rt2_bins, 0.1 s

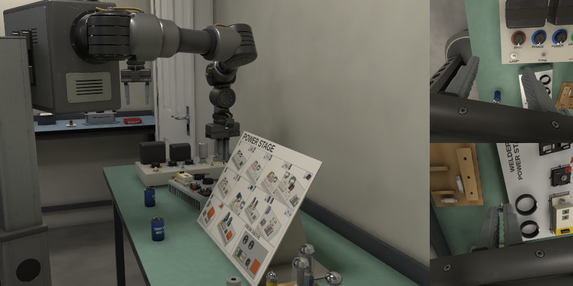R 557 -86 136, 1 0 -100, -98 19 -1, 8. L 438 271 313, 0 0 -100, 82 -57 0, 60. Base. Camera -441 -1248 490, 63 76 -19, 77 -64 -1

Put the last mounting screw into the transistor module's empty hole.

0 119 144 129 128 128 128 254 128 128 128 128 128 128 116 128 128 128
